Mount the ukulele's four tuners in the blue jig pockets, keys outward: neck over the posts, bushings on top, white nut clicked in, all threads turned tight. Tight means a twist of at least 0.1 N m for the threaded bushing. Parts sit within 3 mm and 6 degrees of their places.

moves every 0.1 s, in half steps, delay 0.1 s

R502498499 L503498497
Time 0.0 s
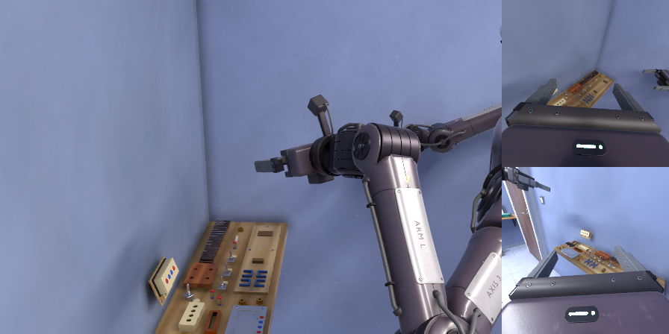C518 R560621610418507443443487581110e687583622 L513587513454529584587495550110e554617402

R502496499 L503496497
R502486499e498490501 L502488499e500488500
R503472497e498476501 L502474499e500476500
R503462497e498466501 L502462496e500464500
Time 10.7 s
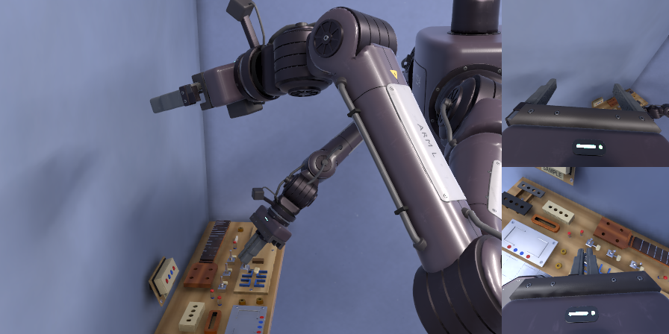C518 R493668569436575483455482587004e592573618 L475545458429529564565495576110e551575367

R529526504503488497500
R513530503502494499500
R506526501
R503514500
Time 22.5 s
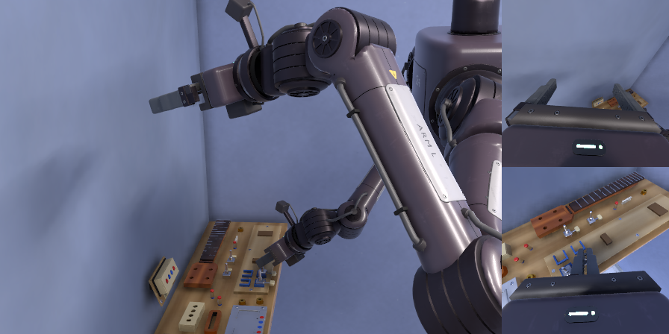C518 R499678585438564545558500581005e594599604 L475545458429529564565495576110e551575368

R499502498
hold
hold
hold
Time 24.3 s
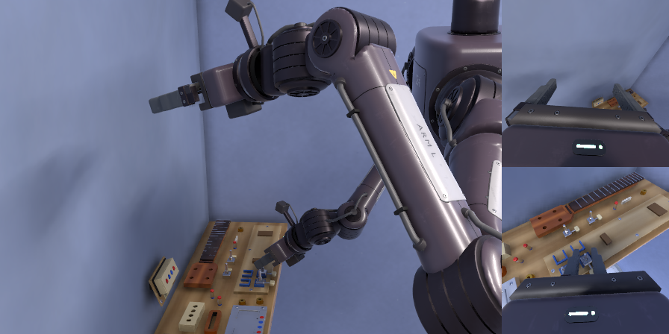C518 R499679585438564545558499581022e594599604 L475545458429529564565495576110e551575367

R499482498498498501500
R496468498498500501500
R492458496498506501505
R472462491499518498500
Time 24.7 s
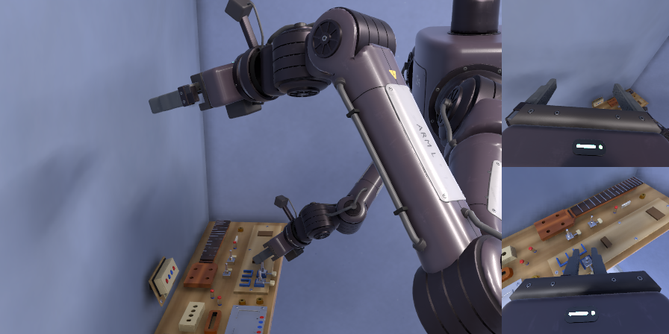C518 R498672585438564545559501581022e594597605 L475545458429529564565495576110e551575367

R449476485495534494508
R436490478492544493500
R434500476494544492500
R454510481496532495500
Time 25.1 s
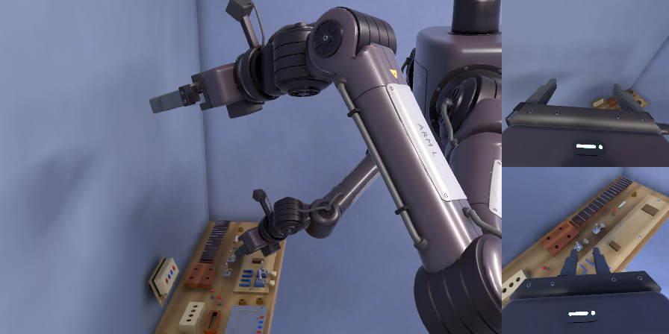C518 R485670581456569558580500560030e578608593 L475545458429529564565495576110e551575367

R480516491499516498500
R500514497499504498500
hold
R504500502
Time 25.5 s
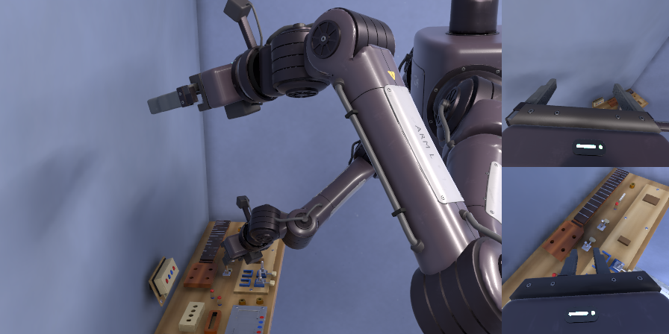C518 R482673579461570560584500554030e573610589 L475545458429529564565495576110e551575367

hold
hold
hold
R496504508
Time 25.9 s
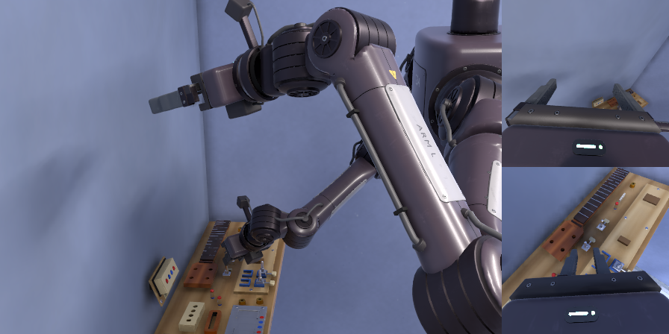C518 R482673579461570560584500555030e573610589 L475545458429529564565495576110e551575367

R493512516
R489520524500500503500
R484524528
R486524524
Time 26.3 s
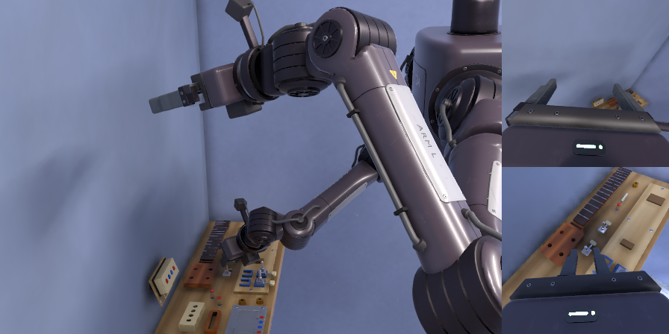C518 R479677584461570560584500554030e575613586 L475545458429529564565495576110e551575367

R490516519
R494512515
R496510511
hold
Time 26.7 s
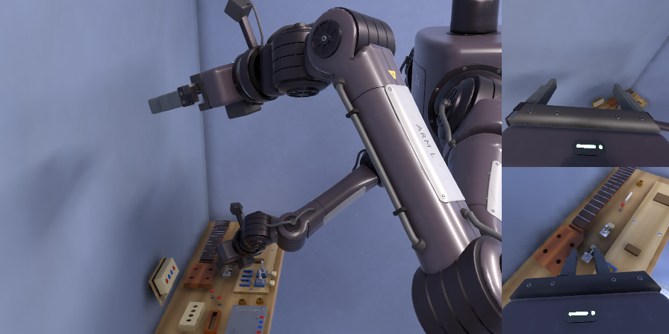C518 R477681587461570560584500554030e576614584 L475545458429529564565495576110e551575367

hold
R501498502
R501498502500500500470
R501498502
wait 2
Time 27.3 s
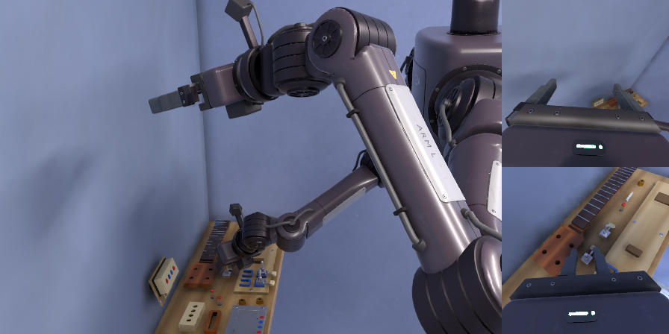C518 R477681587461570560584500555023e576614584 L475545458429529564565495576110e551575367

hold
hold
hold
hold
R503486500
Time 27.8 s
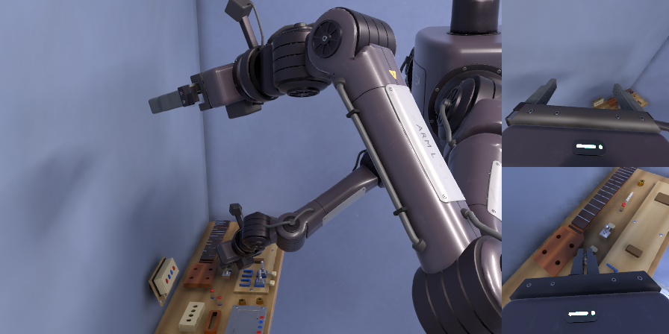C518 R477681587461570560584500555005e576614584 L475545458429529564565495576110e551575367

R503474500500496500500
R503476495503480497500
R508484488503462495500
R510488484505446493500e560488529
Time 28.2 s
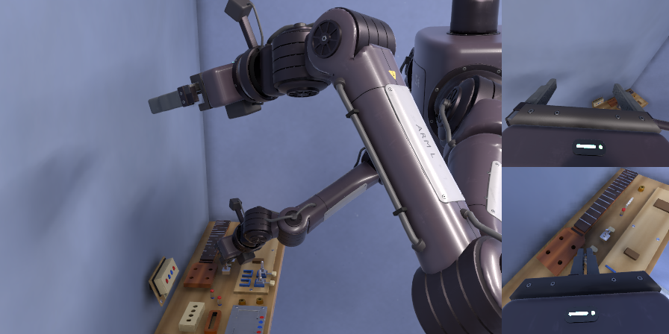C518 R477677586456570557578498563005e581612589 L475545458429529564565495576110e551575367

R512490480507438492500e563482534
R512492477507434492500
R512494477507434492500
R515494477507434492500
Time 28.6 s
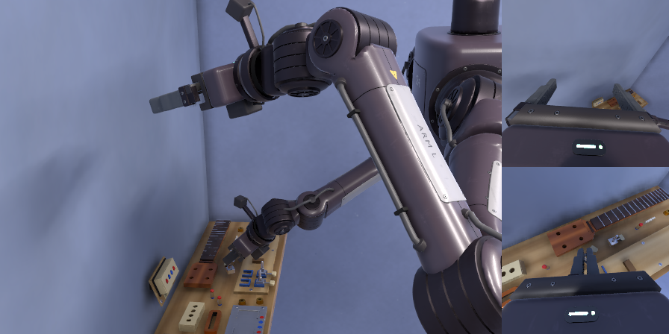C518 R479675582438571535541491591005e593606598 L475545458429529564565495576110e551575367

R517494476505436491500
R517494476505434491500
R518494475507434492500
R520494476508436491500
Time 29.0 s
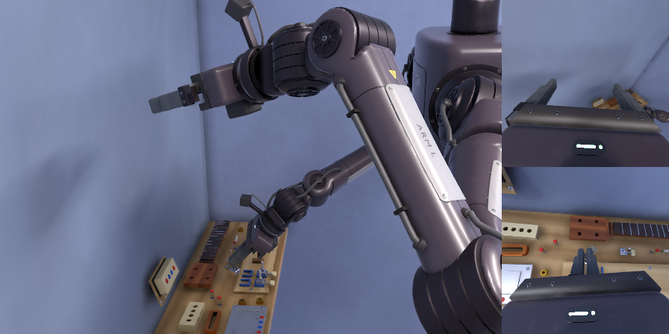C518 R482674577433574506492485598005e596595607 L475545458429529564565495576110e551575367

R521494478507438489500
R517494483504446492500
R514498489503458495500
R509510492503476497500
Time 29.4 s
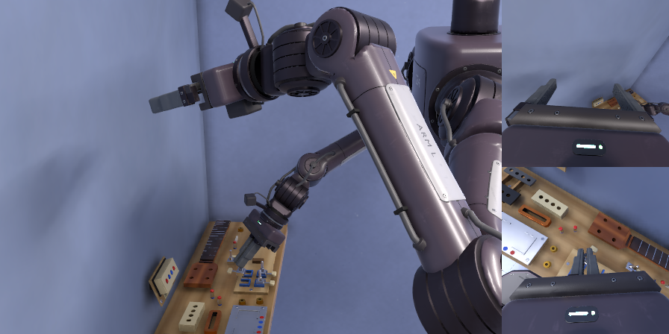C518 R486673572441578481450482585005e593588611 L475545458429529564565495576110e551575367

R505516496
R502510499500498500500
R500502500
hold
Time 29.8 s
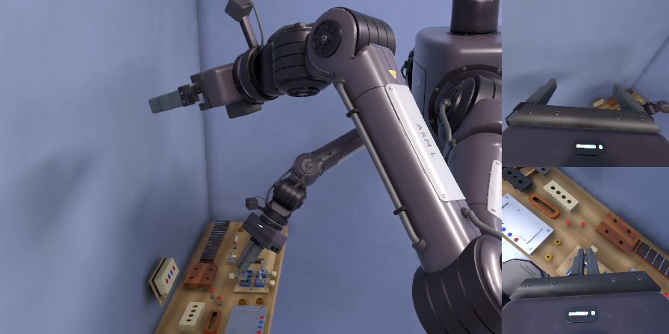C518 R487675572443579477443482581005e592589611 L475545458429529564565495576110e551575367

hold
R503506500
R503512500500502500500
R502512496496502501500
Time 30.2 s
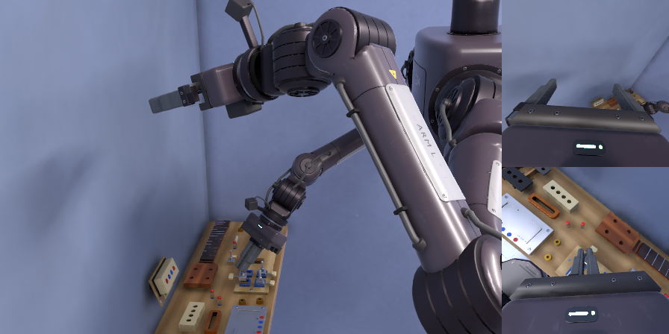C518 R487676572443579478444482581005e592590610 L475545458429529564565495576110e551575367

R502506493491500502500
R503502497486500501500
R506500501481500502500
R505500503477500503500e506508495
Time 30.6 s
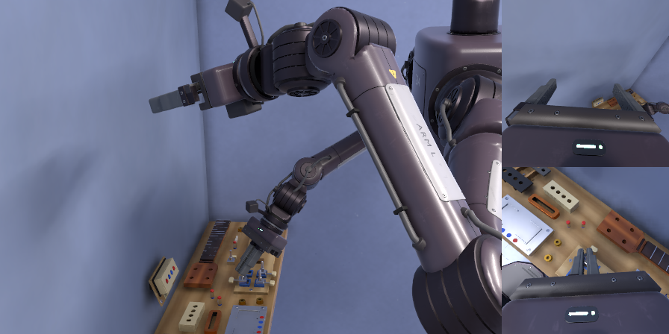C518 R487678572442576472444488582005e593590610 L475545458429529564565495576110e551575367

R505500503477500503500
R507500502484500503500
R508498501490500503500
R511498501
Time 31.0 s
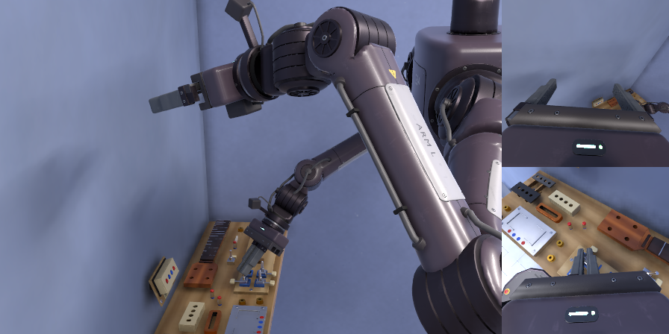C518 R488678572440570461444499583005e594591610 L475545458429529564565495576110e551575367

R511500501497500500500
R508502501
R507504499
R506504501
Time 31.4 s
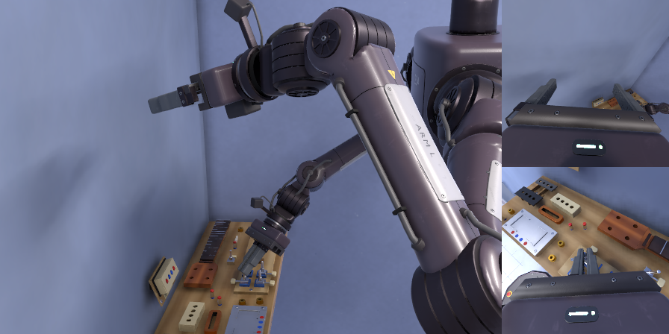C518 R488678573440569460444500583005e595591610 L475545458429529564565495576110e551575367

hold
hold
R503498500500500500500
hold
hold
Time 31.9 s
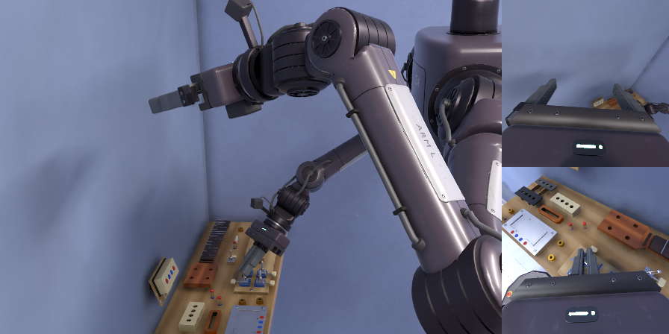C518 R488679573440568459444500583005e595591609 L475545458429529564565495576110e551575367

hold
R502498499500500500500
hold
hold
hold
R503498500500500500517
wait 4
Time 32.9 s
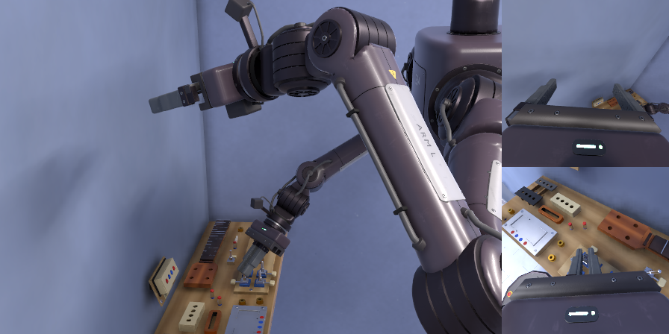C518 R488679573440569459444501583022e595591609 L475545458429529564565495576110e551575367

hold
hold
R503492500502500499500
R504480499
R504470502502506499500
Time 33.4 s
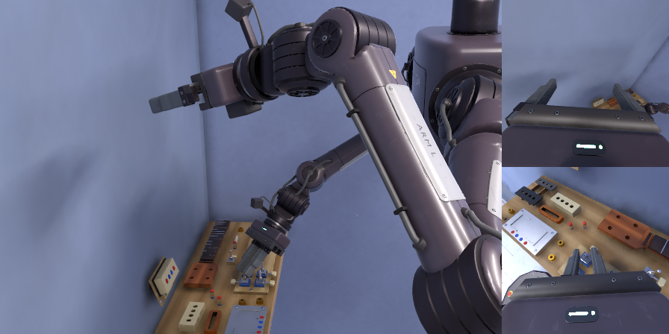C518 R488677573440569460444500583022e595590610 L475545458429529564565495576110e551575367

R501466507502516499503
R497474518500532500500
R491488528498552501500
R491498536500562500500
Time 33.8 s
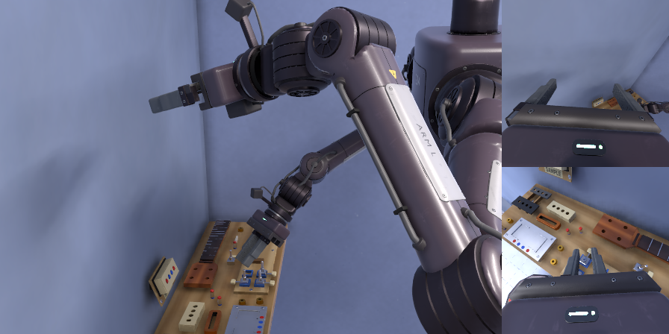C518 R488672576434570471460500592022e599587611 L475545458429529564565495576110e551575367

R490498539500566500505
R492500538501566502500
R492500538501566502500
R495498538501568502500
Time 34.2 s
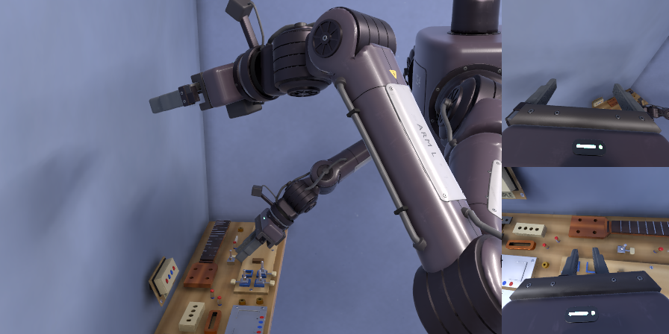C518 R485672584428569506509500600027e602595606 L475545458429529564565495576110e551575367

R496496537501568502500
R498498535500566500500
R499500537500566500503
R502500534502562499500
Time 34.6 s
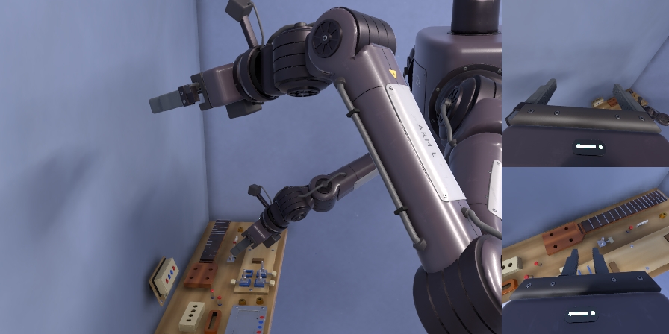C518 R484672592440569540556501583027e597606597 L475545458429529564565495576110e551575367

R501500527502556499500
R501500520501542502500e445518477
R503502513501526502500
R503504507500512500500
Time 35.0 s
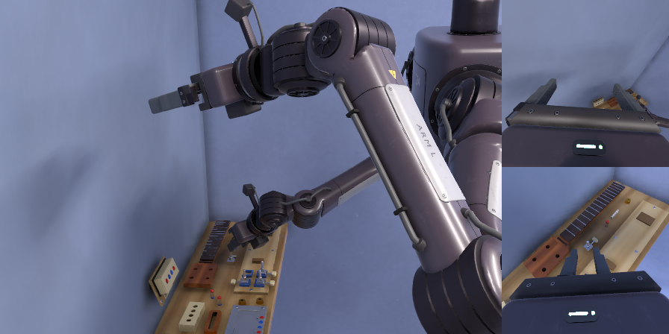C518 R484672598459569559582501557030e586610592 L475545458429529564565495576110e551575367

hold
hold
hold
hold
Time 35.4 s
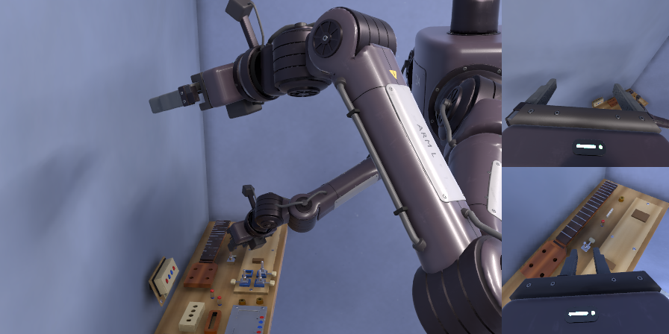C518 R484673598461569561584500554030e586610592 L475545458429529564565495576110e551575367

hold
hold
R503500500
hold
R501500502
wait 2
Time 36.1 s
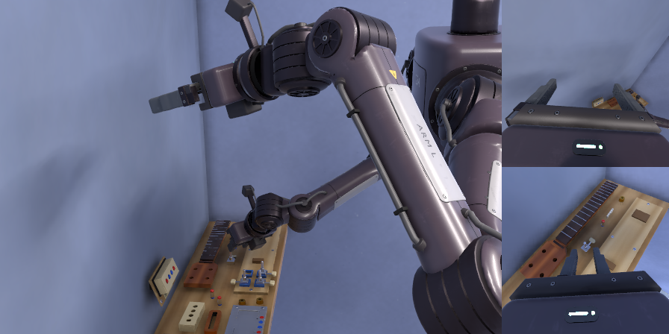C518 R484673598461569561584500554030e586610592 L475545458429529564565495576110e551575367

R498506507
R491512515
R488520523
R485524525502500499500
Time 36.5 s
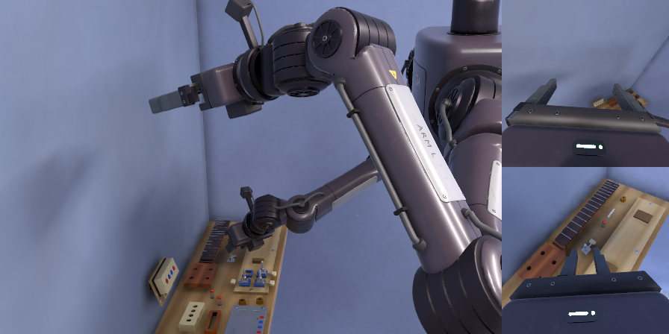C518 R482676601461569561584500554030e585612590 L475545458429529564565495576110e551575367

R488522523
R490516519
R494512512
R495508509
